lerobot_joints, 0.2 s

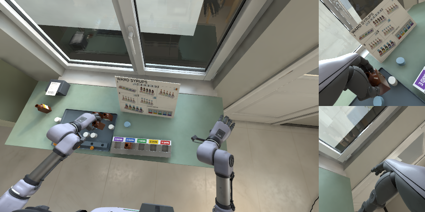R joints -26 7 135 139 58 -140, 390 -303 244, 37 -38 -85, 75 -42 51, 96, tips 15 -12 123, 26 105 124, 5 106 125, -16 106 122, -40 102 103. L joints -34 52 119 36 -40 10, 344 413 169, -1 1 -100, -96 28 1, 36, tips 15 -21 124, 23 -72 125, 5 -72 125, -12 -43 55, -28 -40 51. Torso joints 609. Base. Camera 216 6 916, 36 4 -93, 10 -99 0
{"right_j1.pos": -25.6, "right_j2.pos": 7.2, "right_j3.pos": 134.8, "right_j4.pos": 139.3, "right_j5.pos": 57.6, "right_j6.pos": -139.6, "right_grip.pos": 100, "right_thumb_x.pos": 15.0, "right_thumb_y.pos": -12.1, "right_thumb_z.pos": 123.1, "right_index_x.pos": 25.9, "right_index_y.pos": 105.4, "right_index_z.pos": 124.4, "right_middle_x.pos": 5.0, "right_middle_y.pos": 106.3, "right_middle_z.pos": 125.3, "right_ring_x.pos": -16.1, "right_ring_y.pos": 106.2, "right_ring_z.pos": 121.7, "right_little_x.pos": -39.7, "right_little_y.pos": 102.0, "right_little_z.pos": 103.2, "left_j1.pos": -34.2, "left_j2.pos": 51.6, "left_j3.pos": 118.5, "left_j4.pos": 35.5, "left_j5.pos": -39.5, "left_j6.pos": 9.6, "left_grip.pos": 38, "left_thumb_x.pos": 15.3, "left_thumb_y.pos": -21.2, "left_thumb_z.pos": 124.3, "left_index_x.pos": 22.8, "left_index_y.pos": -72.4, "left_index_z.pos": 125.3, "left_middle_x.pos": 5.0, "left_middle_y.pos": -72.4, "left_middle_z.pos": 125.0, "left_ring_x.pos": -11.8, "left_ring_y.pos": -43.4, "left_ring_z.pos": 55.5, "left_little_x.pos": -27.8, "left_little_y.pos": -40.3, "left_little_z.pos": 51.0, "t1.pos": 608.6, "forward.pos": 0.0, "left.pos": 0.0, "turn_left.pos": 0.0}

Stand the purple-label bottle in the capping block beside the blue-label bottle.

{"right_j1.pos": -25.6, "right_j2.pos": 7.3, "right_j3.pos": 134.8, "right_j4.pos": 139.3, "right_j5.pos": 57.6, "right_j6.pos": -139.6, "right_grip.pos": 100, "right_thumb_x.pos": 15.0, "right_thumb_y.pos": -12.0, "right_thumb_z.pos": 123.1, "right_index_x.pos": 25.9, "right_index_y.pos": 105.4, "right_index_z.pos": 124.4, "right_middle_x.pos": 5.0, "right_middle_y.pos": 106.3, "right_middle_z.pos": 125.3, "right_ring_x.pos": -16.1, "right_ring_y.pos": 106.2, "right_ring_z.pos": 121.8, "right_little_x.pos": -39.7, "right_little_y.pos": 102.0, "right_little_z.pos": 103.2, "left_j1.pos": -32.2, "left_j2.pos": 53.2, "left_j3.pos": 118.9, "left_j4.pos": 59.0, "left_j5.pos": -42.6, "left_j6.pos": -25.1, "left_grip.pos": 22, "left_thumb_x.pos": 18.5, "left_thumb_y.pos": -49.2, "left_thumb_z.pos": 116.2, "left_index_x.pos": 21.8, "left_index_y.pos": -58.3, "left_index_z.pos": 122.1, "left_middle_x.pos": 5.0, "left_middle_y.pos": -59.4, "left_middle_z.pos": 120.9, "left_ring_x.pos": -11.7, "left_ring_y.pos": -43.4, "left_ring_z.pos": 55.4, "left_little_x.pos": -27.6, "left_little_y.pos": -40.4, "left_little_z.pos": 51.0, "t1.pos": 608.6, "forward.pos": -0.1, "left.pos": 0.2, "turn_left.pos": 0.0}
